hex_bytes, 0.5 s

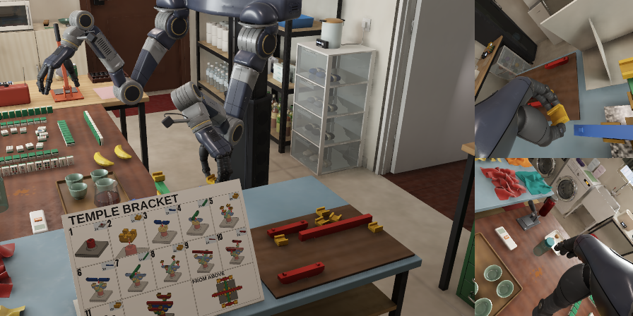R -588 519 1663, 0 100 0, -68 0 -73, 96, tips 15 -12 123, 21 106 124, 4 106 125, -13 107 122, -28 104 102. L -56 648 1261, 0 100 0, -77 0 64, 25, tips 15 -27 124, 23 -67 125, 6 -67 125, -10 -42 56, -22 -42 51. Base. Camera 837, 1 42 91, 100 -1 0

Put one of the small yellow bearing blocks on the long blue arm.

7FC801801800800800000800800800800800800800800800800800800800800800CF1ADC69A804803AF9E4E800800800800800800800800800800800800800800800800800800
